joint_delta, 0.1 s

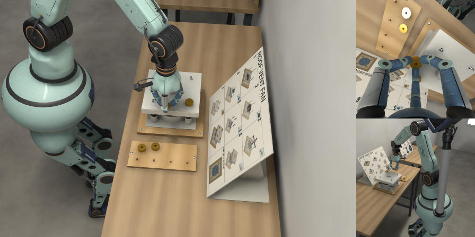R joints 43 16 111 6 48 -120, 314 -302 156, -1 0 -100, 30 95 -1, 21, tips 0 -17 146, 16 9 146, -17 10 146. Torso joints 290. Base. Camera 160 -1111 1071, 15 62 -77, 98 -22 1

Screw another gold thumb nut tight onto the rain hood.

R491468533500503350486t500515493i482490490m516490491 B500500500
